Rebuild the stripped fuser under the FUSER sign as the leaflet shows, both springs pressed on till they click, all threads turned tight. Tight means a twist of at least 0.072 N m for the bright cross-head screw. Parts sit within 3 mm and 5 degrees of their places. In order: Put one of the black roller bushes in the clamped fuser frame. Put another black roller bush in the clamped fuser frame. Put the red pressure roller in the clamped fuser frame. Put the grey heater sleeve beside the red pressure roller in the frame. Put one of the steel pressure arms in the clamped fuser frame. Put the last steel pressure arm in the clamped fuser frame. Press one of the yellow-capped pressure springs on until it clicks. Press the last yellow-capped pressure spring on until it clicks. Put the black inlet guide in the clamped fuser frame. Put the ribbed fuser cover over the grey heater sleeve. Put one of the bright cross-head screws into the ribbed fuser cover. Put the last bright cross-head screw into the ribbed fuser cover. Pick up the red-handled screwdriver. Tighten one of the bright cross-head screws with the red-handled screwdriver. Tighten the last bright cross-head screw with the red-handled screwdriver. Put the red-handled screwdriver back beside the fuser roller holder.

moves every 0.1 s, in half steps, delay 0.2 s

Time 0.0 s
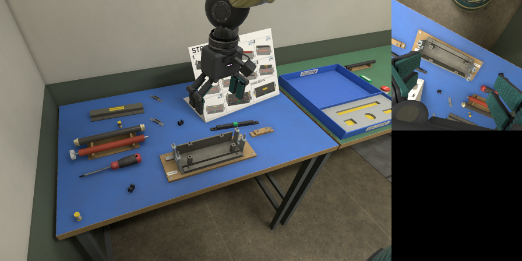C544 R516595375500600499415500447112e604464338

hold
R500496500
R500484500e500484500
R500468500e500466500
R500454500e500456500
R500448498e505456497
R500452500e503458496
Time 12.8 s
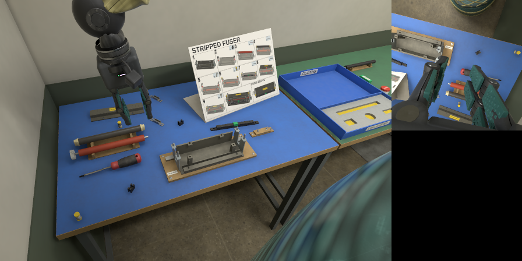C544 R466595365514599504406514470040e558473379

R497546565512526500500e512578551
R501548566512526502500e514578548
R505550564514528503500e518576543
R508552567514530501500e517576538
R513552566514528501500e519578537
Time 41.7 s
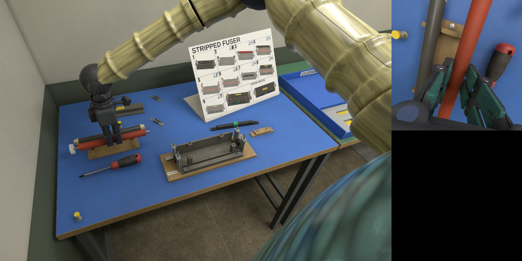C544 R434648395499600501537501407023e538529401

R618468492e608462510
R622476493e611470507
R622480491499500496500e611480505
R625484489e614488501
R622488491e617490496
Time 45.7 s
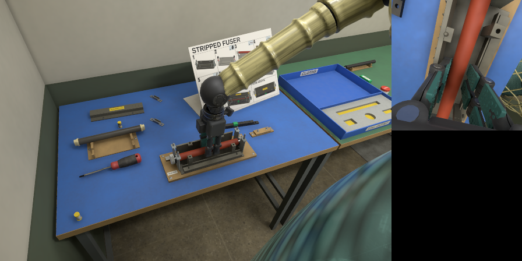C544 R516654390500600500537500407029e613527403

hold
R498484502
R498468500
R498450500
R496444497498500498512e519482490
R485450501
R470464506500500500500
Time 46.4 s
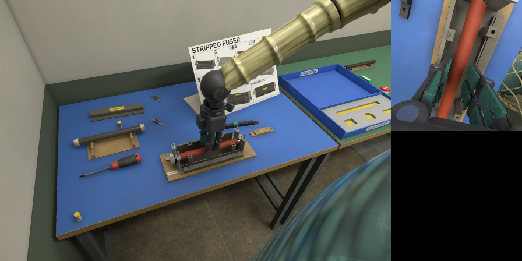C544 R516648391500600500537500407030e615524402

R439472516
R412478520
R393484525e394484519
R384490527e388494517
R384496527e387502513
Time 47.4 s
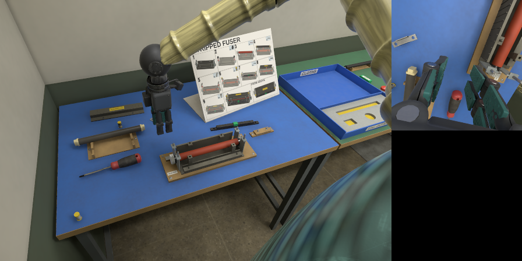C544 R472637401501600499537499407041e575518405

R388516530502500500500e398534491
R388520528e399538487
R393526525e403542484
R405530523e414542482
R437530516e439538487
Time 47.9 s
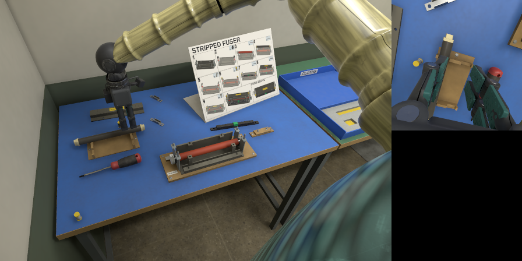C544 R440641408502600499537499407041e545527403

R469526510
R491516504
R499504504
hold
hold
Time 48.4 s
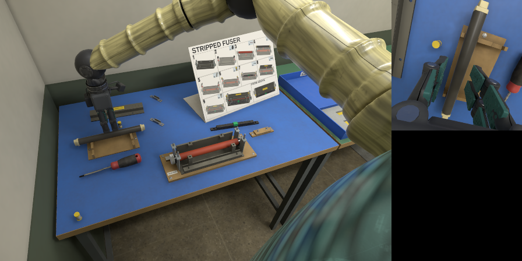C544 R425648411501600500537499407041e531535400

hold
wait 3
R502500500
hold
hold
hold
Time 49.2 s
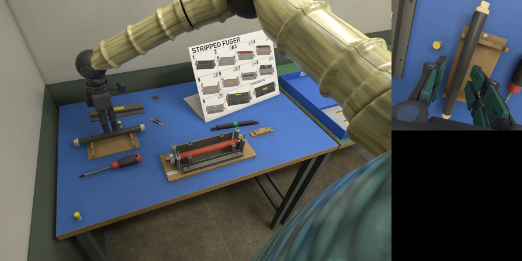C544 R426648411501600500537500407041e531535400

R498510489
R500522482500500502500
R499530484
R500532492
R501532496
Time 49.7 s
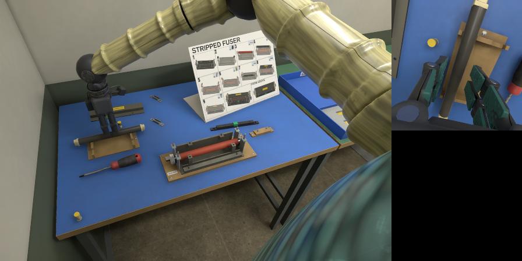C544 R426651409500600500537500407041e531536400

R500526498
R500514498e500514502
hold
R500500500
R500500500500500500473
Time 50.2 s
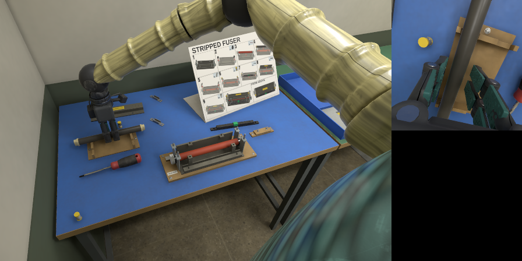C544 R426658408500600500537500407041e529540400

hold
hold
hold
hold
hold
hold
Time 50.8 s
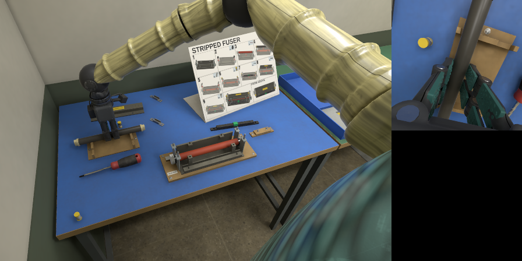C544 R426658408500600500537500407023e530540400

R500484500
R500468500
R509454498
R524448493e533466507
R556448487
R585452483500500498500
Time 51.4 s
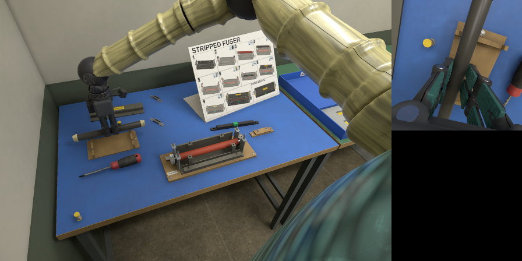C544 R427651408500600500537500407023e531536400

R602460480e591450515
R611466476e601462515
R614474475e602468511
R616480475499500496500e601466505
R617484476e600474502
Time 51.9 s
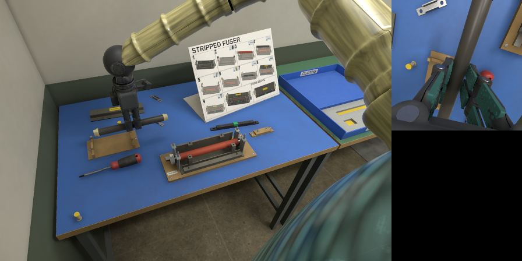C544 R452640403500600501537501407023e553523404

R616486475e604480499
R617488476e607486496
R617490476e610488490
R616492475499500496500e609496488
R616496475e612502485
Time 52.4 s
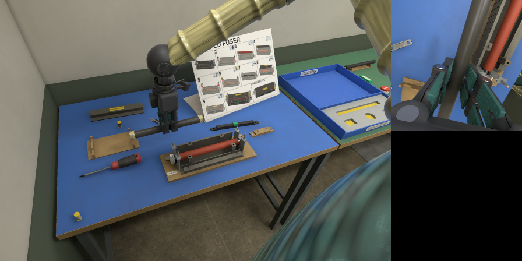C544 R484636397501600501537501407023e583516405

R607500477e606508481
R594504479e594512481
R569512484e562516486
R539518492
R517526495
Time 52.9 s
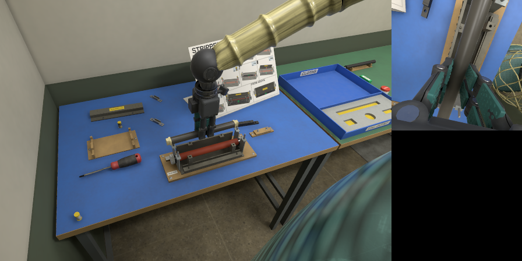C544 R512635392502600501537500407023e612517400

R504526499500500498500
R502518500
hold
hold
hold
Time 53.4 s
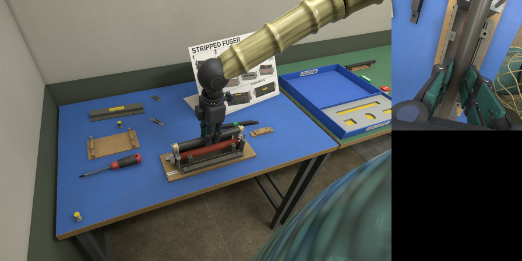C544 R515641391503600501537500407023e615519400

hold
hold
R496498497
hold
hold
hold
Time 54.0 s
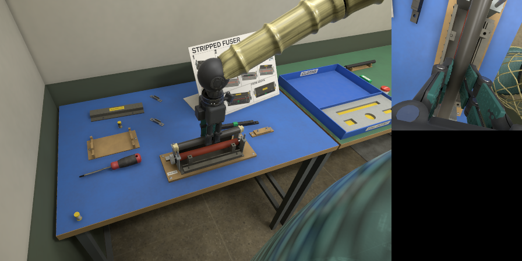C544 R515641391503600501537500407023e615519400

hold
R502506498500502502500
R502510498499502504500
R502512498
R500510498
R496508497
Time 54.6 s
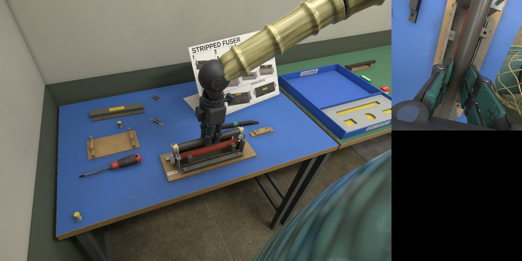C544 R515642391502600501536500407023e616520400

R494506499
R496506499500500502500
R496510497499500504500
R498516498499500506500e512518500
R498518498e510520502
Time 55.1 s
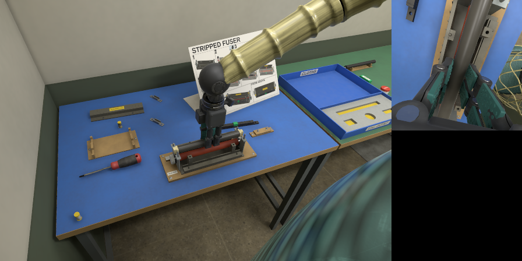C544 R515645391501600500537500407023e615521401

R498516498500502502500e504514503
R498514498e497506504
hold
hold
hold
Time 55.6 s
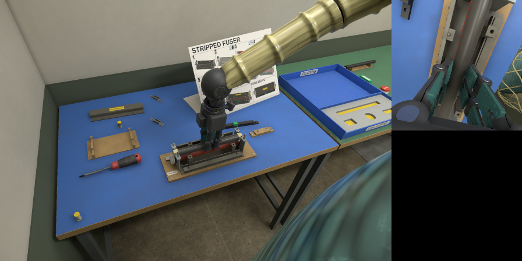C544 R515649391499600500536500407023e616524402

R498496498
R498488498
R496474497
R496466497500500500500
R496470499
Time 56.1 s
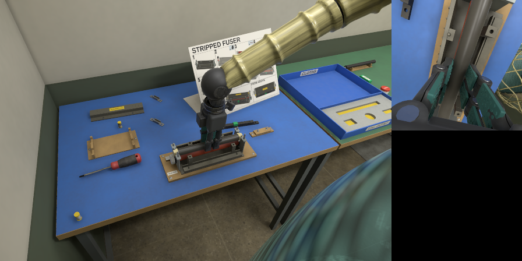C544 R515648391498600500536500407023e616524401

R496476499
R498486500
hold
hold
hold
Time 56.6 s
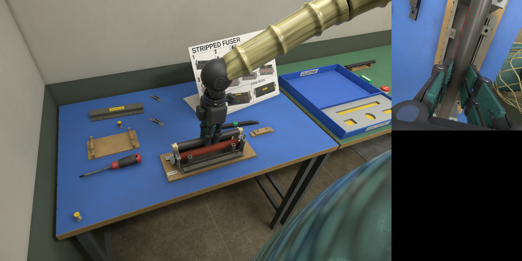C544 R515641391498600500536500407023e618521400

R502500498503500495500
R506504501504500493500
R502508500501500494500
R500508500e495508503
R498506500
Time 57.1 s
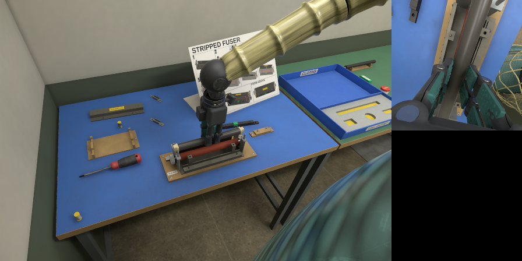C544 R516642391501600501536500407023e616520400

R496506497
R496508497
R498512500500500502500
R500516500499500504500
R502518500499500506500
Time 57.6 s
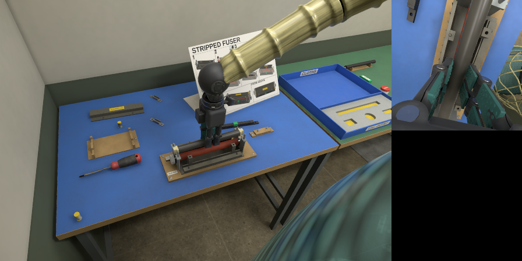C544 R515644391502600501536500407023e615521401

R500516500
R500514498
hold
hold
hold
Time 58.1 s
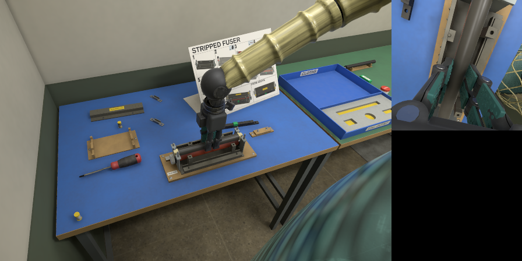C544 R516649391499600500537500407023e615524401

R498502500500500500510
R498500500500500500509
hold
R500498498
R500498498
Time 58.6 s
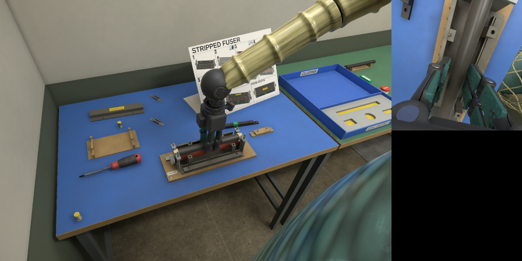C544 R515649391499600500537500407033e615524401

hold
hold
hold
R500484500
R498468500
R496462501500504500500e514490493
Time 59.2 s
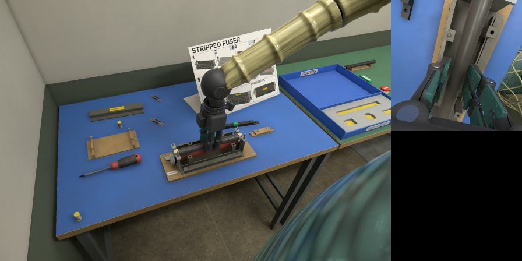C544 R516649391499600500537500407032e615524401

R492466511500508500500e507494495
R479478534500516500500e487492501
R461488559500524500500e463492509
R444494580500530498500e446496515
R436498593500530498500e431498518
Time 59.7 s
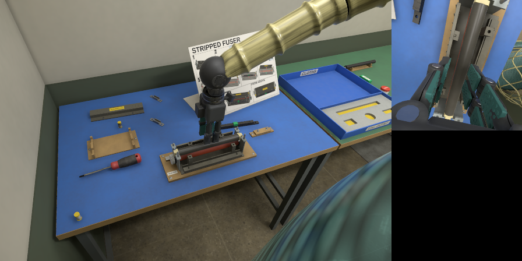C544 R513641394499600500531501405032e617521400

R432500598500530500500e427502517
R432504598500530500500e429504516
R432504598502530500500e427512515
R432506600502530500500e423516515
R434510599502528500500e424522513
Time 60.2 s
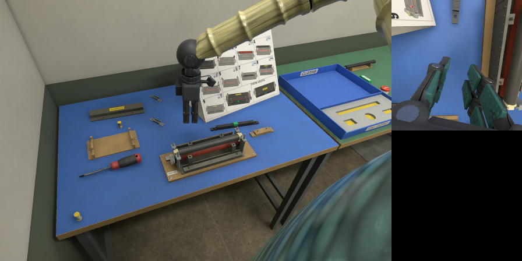C544 R496641419500600499503499400032e598521405

R434512599502528500500e418528511
R432514598502530502500e416534509
R432514600504530503500e413538506
R434518599504530501500e407544503
R435524595502530500500e402556500
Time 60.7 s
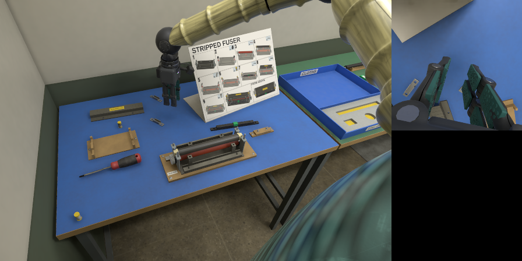C544 R477643446500600498475498403032e576528408

R438532589502530500500e403564494
R447536579504530501500e408564491
R464534554504524501500e435552490
R482528527504516501500
R496516511504510501500
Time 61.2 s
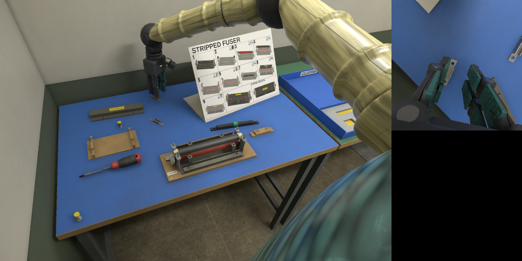C544 R460651471500600498448498414032e549544407

hold
hold
R500500498
hold
hold
